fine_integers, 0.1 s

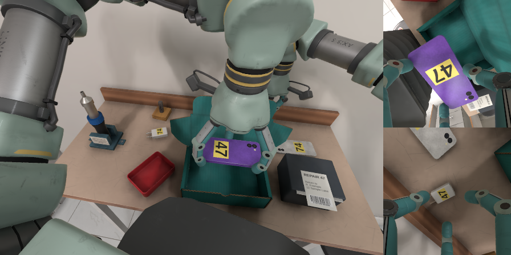R 583 -21 922, 0 0 -100, -58 81 0, 60, tips 0 -38 147, 33 19 147, -33 19 147. L 328 39 1024, 0 0 -100, 98 22 0, 88, tips 0 35 148, 50 -35 146, -49 -35 146. Base. Camera 101 29 1310, 64 25 -73, 36 -93 0
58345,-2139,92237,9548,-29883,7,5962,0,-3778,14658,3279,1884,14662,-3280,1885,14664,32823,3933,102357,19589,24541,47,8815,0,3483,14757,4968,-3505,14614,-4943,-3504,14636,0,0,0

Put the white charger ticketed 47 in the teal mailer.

58336,-2143,92247,9546,-29882,16,6002,0,-3748,14684,3280,1873,14722,-3280,1874,14724,33454,4044,96442,19380,24717,35,7318,0,2298,14458,4922,-2890,14652,-4906,-2903,14679,-5,-4,3
